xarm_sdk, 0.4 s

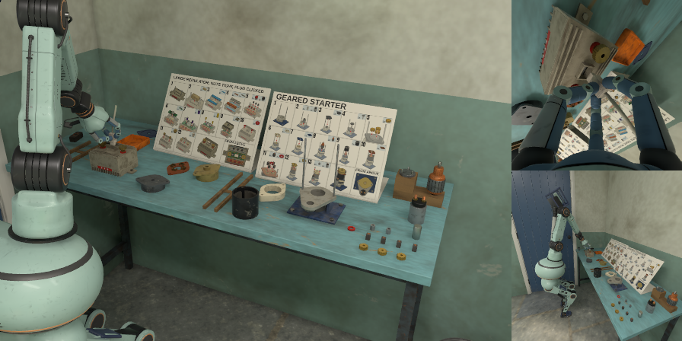R 398 164 122, 61 -1 -79, 79 0 61, 12, tips 0 -4 144, 17 9 146, -17 8 146. Base. Camera -837 -961 783, 81 38 -44, 43 -90 1
arm.set_servo_cartesian([398.4, 164.1, 122.3, 142.6, 0.4, 89.8])
arm.set_gripper_position(70)
arm.move_thumb(0.0, -4.4, 143.9)
arm.move_index(16.7, 8.7, 145.6)
arm.move_middle(-16.6, 7.9, 145.8)
base.move(0.0, 0.0, 0.0)

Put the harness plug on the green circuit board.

arm.set_servo_cartesian([400.0, 162.0, 119.9, 145.7, 0.8, 89.4])
arm.set_gripper_position(0)
arm.move_thumb(0.0, -2.5, 142.9)
arm.move_index(-2.2, 4.4, 136.6)
arm.move_middle(3.4, 3.9, 135.8)
base.move(0.0, -0.1, 0.0)
